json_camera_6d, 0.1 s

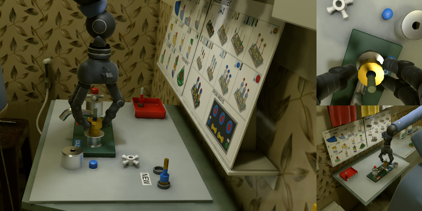R -174 40 1087, -10 94 33, -90 5 -43, 40, tips 0 -32 176, 15 31 178, -15 31 178. Camera 510, 10 -94 -33
{"arm": {"position": [-0.174, 0.040, 1.087], "rotation": [0.418, 0.336, -0.844, -0.903, 0.052, -0.426], "gripper": 0.040, "thumb": [0.000, -0.032, 0.176], "index": [0.015, 0.031, 0.178], "middle": [-0.015, 0.031, 0.178]}}

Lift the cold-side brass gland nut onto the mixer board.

{"arm": {"position": [-0.173, 0.040, 1.086], "rotation": [0.008, 0.327, -0.945, -0.994, -0.098, -0.042], "gripper": 0.041, "thumb": [0.000, -0.032, 0.176], "index": [0.015, 0.031, 0.178], "middle": [-0.015, 0.031, 0.178]}}
